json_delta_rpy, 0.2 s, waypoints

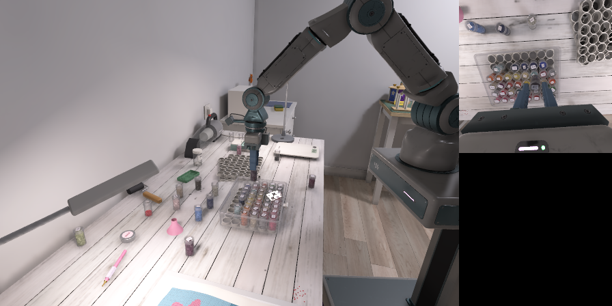R 587 -38 896, 0 0 -100, -23 -97 0, 26. Base. Camera 629 804 1276, 4 -93 -37, -100 -5 0

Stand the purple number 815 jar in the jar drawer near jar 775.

{"arm": {"position": {"x": 31.6, "y": 47.7, "z": -0.1}, "rotation": {"roll": 0.1, "pitch": -0.1, "yaw": 0.0}, "grip": 0.20}}
